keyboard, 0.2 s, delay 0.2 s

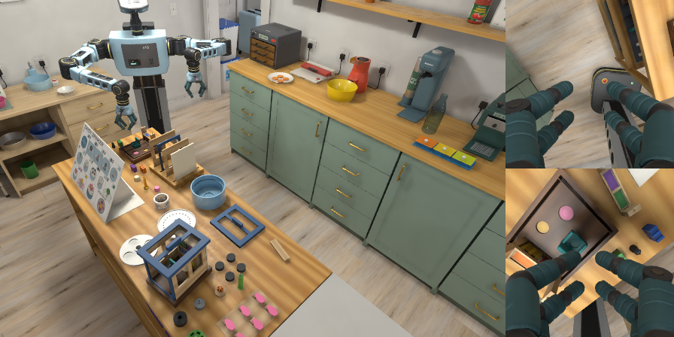R -647 940 1478, -5 100 -5, -100 -5 -2, 13, tips 19 -16 128, 19 13 127, -19 14 127, -19 -14 127. L -292 821 1655, -1 100 0, -95 -1 -32, 33, tips 19 25 131, 19 -25 131, -19 -26 131, -19 26 131. Base. Camera 1100, 2 63 77, 100 -4 0

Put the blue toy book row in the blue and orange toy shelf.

R> a16 f7 s4 i1 q5 z21
